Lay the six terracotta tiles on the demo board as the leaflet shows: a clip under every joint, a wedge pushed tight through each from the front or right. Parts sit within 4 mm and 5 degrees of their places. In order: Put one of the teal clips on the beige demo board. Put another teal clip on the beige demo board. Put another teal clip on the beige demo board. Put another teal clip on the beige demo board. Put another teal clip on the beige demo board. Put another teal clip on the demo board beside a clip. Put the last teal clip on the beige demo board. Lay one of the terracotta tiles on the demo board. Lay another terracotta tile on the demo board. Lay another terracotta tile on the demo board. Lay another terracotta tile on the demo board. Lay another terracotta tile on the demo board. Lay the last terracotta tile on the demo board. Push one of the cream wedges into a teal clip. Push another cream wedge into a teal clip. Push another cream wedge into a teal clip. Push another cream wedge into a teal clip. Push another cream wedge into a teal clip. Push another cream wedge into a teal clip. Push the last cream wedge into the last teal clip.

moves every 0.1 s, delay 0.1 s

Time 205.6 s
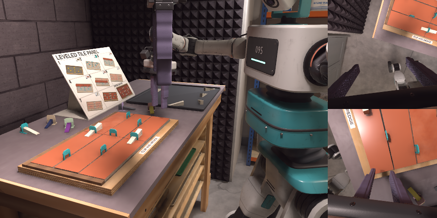C518 R497576497499600499433500574039e532525563 L498525376500600500492500600128e561477340

R522501555501515499500
R521500555501514499500
R521500555500514499500
R521501555500515499500
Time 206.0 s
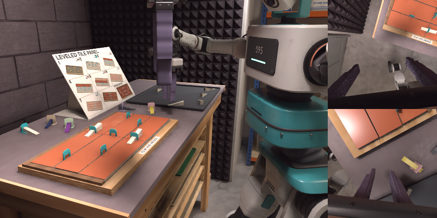C518 R505576519499600499449500586039e548525576 L498525376500600500492500600128e561477340

R521500555501515499500
R521500554501514499500
R518502548501513499500
R515504541501511500500
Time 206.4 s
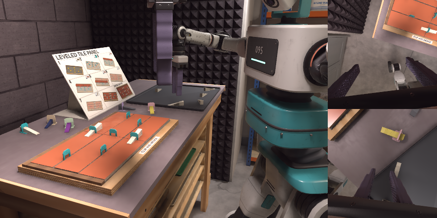C518 R516577545500600499472500596039e577522587 L498525376500600500492500600128e561477340

R511509531501508500500
R508514520500505499500
R504513510500503499500
R501510503
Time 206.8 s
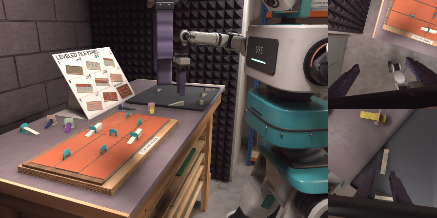C518 R519582555500600499480501598039e587521588 L498525376500600500492500600128e561477340

R500505500
hold
R500500500
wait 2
R500502500500500500486
R500506500
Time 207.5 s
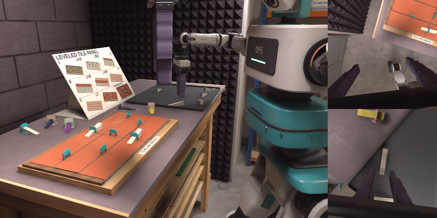C518 R519583555500600500481500598039e587521588 L498525376500600500492500600128e561477340

R500511500
R500515499
R499517499
R500517500
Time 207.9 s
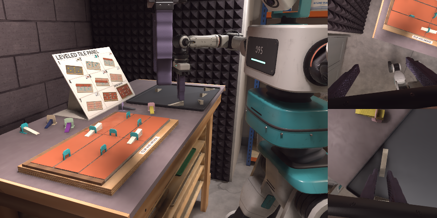C518 R519587555500600500481500598025e587521588 L498525376500600500492500600128e561477340

R500512500
R500507500
R500503500
R500501500
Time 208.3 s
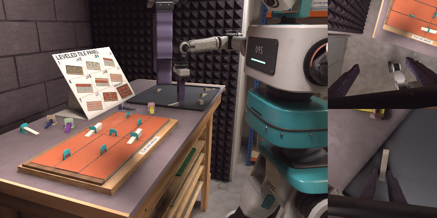C518 R519593555500600500481500598025e586521588 L498525376500600500492500600128e561477340

hold
R500500500500500501475
hold
hold
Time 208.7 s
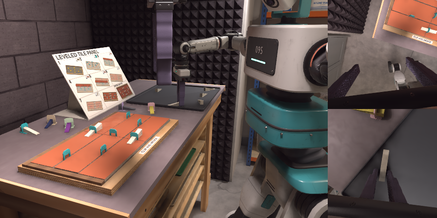C518 R519593555499600500480500598025e587521588 L498525376500600500492500600128e561477340

hold
hold
hold
R500499500
